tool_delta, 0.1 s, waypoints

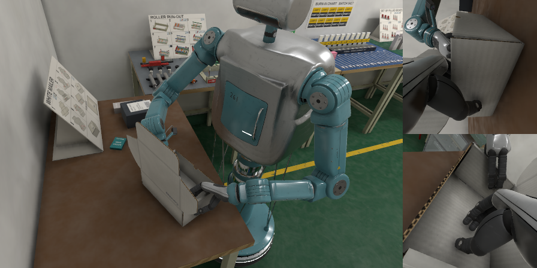R -62 749 648, 0 100 -1, 54 -1 -84, 27, tips 15 25 125, 21 68 126, 4 66 125. L 23 720 516, -62 71 -33, 66 24 -72, 15, tips 14 -33 123, 22 -63 125, 4 -63 124. Base. Camera 766, 4 62 78, 100 -7 0

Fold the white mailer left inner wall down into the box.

R501497508501500500507t499494501i500501500m500500500 L497499500500500500485t504475490i499520492m500509496 B500500500
